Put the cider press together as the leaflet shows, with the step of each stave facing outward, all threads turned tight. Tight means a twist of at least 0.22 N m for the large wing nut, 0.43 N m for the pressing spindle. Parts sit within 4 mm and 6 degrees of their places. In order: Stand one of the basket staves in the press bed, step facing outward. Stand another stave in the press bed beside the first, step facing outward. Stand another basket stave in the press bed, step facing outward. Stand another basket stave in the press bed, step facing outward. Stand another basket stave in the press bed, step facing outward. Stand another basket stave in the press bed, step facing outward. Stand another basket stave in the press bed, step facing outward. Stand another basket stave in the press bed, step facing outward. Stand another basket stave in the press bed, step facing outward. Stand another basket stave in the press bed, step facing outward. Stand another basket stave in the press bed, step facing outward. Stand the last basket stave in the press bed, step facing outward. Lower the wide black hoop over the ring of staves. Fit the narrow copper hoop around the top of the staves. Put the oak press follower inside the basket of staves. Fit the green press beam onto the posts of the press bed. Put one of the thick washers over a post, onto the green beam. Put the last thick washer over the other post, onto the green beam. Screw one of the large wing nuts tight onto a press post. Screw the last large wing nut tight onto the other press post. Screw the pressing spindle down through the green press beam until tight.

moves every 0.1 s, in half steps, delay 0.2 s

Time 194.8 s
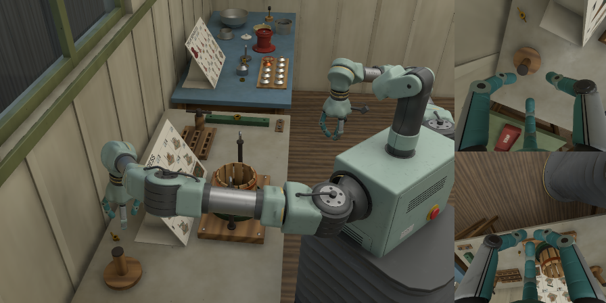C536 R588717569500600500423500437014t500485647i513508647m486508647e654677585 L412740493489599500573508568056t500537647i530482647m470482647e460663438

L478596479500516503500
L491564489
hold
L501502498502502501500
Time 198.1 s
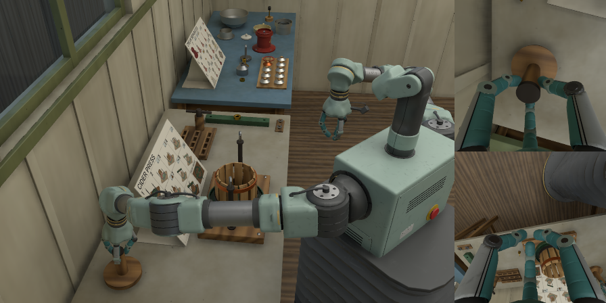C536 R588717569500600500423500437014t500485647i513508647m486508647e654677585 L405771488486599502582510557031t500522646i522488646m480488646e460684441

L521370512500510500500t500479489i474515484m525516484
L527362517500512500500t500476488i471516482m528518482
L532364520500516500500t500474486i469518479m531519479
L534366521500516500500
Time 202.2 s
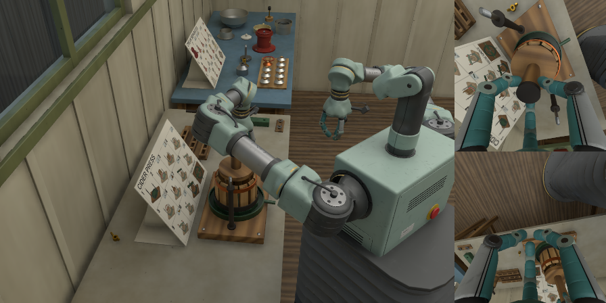C536 R588717570500600500423500437014t500485647i513508647m486508647e654677585 L502725564491599511598510482031t500522646i521488646m480488646e486653492

hold
L501496496
hold
L498502496498500499500
L498510496498500496500
L498520496
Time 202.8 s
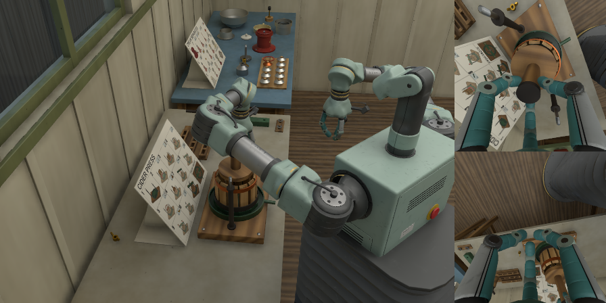C536 R588717570500600500423500437014t500485647i513508647m486508647e654677585 L502725564491599511598511482031t500522646i521488646m480488646e485653492

L501526496498500499500
L501534496
L501542496
L500558497
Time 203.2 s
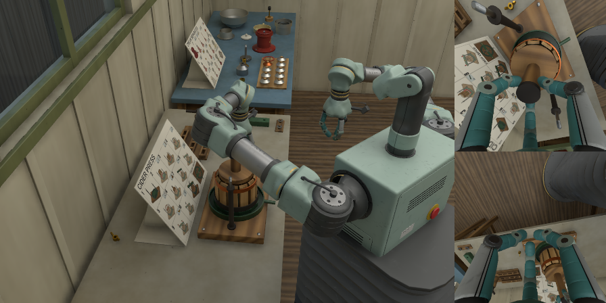C536 R588717570500600500423500437014t500485647i513508647m486508647e654677585 L502729564493599509598509482031t500522646i521488646m480488646e485656492

L500572497
L501582496
L501582496
L501568496
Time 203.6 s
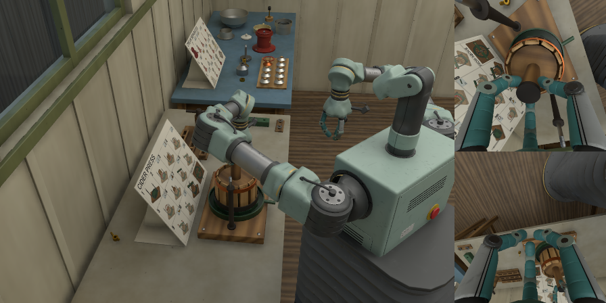C536 R588717570500600500423500437014t500485647i513508647m486508647e654677585 L502739564493599509598509482031t500522646i521488646m480488646e485662493

L501550496
L500532497
L501526496
L500516497
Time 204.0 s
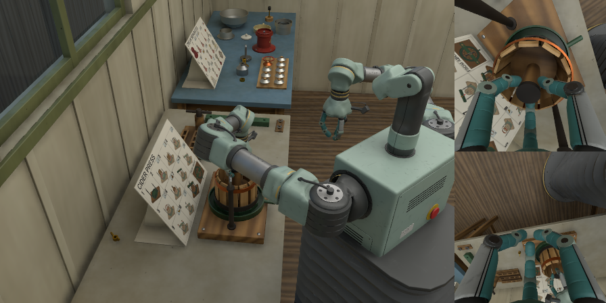C536 R588717570500600500423500437014t500485647i513508647m486508647e654677585 L502752564493599509598509482031t500522646i521488646m480488646e486670495

hold
hold
hold
R500498497t500493500i506503500m495503500 L500500497t500484493i480511490m520513489
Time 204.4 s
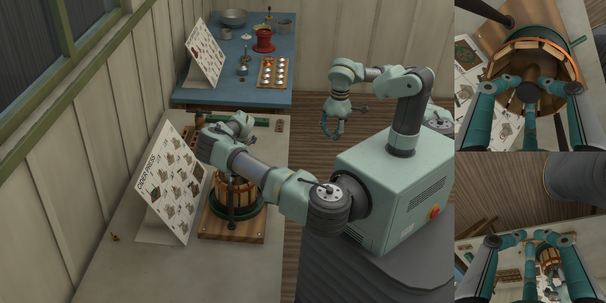C536 R588717570500600500423500437014t500485647i513508647m486508647e654677585 L502756564493599509598509482031t500522646i521488646m480488646e486673495

R500500497t500485500i513507500m487508500 Lt500497499i496502499m504502499
R500498497t500478500i520511500m481511500 Lt500501500i501500500m499500500
R504496501t500475500i523513500m477513500 L501494496t500502500i502499500m498499500
R527496517t500479500i520511500m481511500 L501470496t500503500i503499500m498499500
R557496538500502500500 L499438494t500507500i505497500m495497500
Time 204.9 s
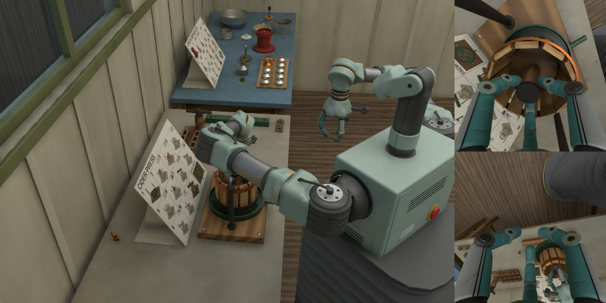C536 R588717570500600500423500436041t500471647i524514647m476514647e654677585 L502756564493599509598509482034t500524647i522487646m478487647e486673495

R586496555 L497404490t500510500i508495500m493496500
R603496565500504500500 L495386482498498499500i505497500
R610498573 L490378466497496498500t500504500
R610498573501504498500 L482380449498494496500
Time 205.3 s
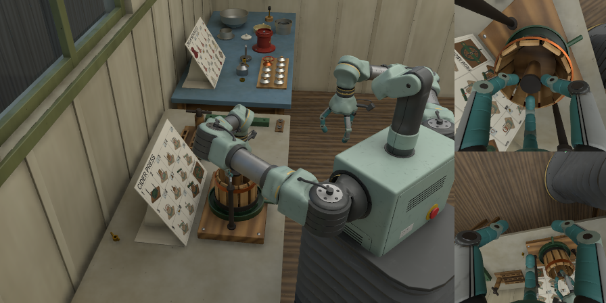C536 R596717575500600499422500437082t500450647i543524647m458524647e664676582 L501748564493599509598509482046t500531647i528484646m474485647e485667494

R609498574501504498500 L470394425498492496500
R607496573503504500500 L462412407496492495500
R607496573502504501500 L455440390495492497500
R610496573 L455464380495492497500
